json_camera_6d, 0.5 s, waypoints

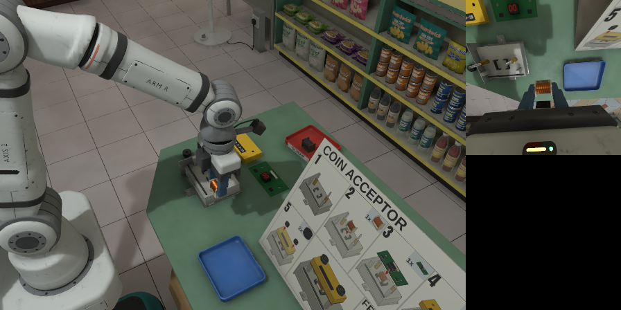R -34 66 898, -5 72 70, 47 63 -62, 33. Base. Camera 807, -4 -72 -69
{"arm": {"position": [-0.034, 0.066, 0.898], "rotation": [0.883, -0.297, 0.365, 0.468, 0.633, -0.617], "gripper": 0.033}, "base": [0.000, 0.000, 0.000]}

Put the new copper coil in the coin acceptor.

{"arm": {"position": [-0.056, -0.009, 0.979], "rotation": [0.882, -0.296, 0.367, 0.468, 0.640, -0.610], "gripper": 0.023}, "base": [0.000, 0.000, 0.000]}
